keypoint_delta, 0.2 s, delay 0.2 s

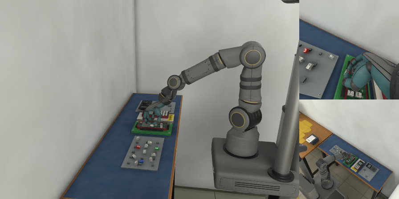R 7 496 1013, -2 95 -30, -91 11 41, 4, tips 14 26 90, 15 49 92, 6 36 57. Base. Camera 538, 0 35 94, 100 0 0

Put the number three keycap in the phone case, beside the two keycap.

R490499522537502529545498494t500503499i500498499m500500500
